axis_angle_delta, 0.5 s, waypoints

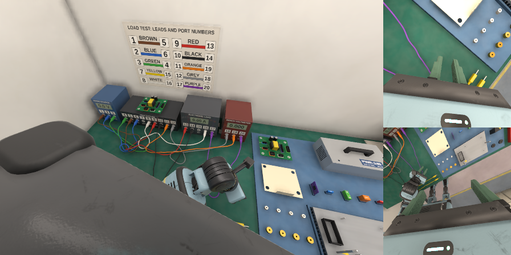R 377 -210 494, 0 0 -100, 0 -100 0, 110. L 378 -19 69, 35 -36 -86, -73 -68 -2, 24. Base. Head 28 47. Camera 118 37 616, 60 31 -73, 46 -89 0

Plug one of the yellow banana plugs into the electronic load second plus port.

right position: 0.0 0.0 0.0
left position: -10.3 -3.6 -1.3; rotation: 0.01 0.01 -1.00 27.9
base: 0.0 0.0 0.0
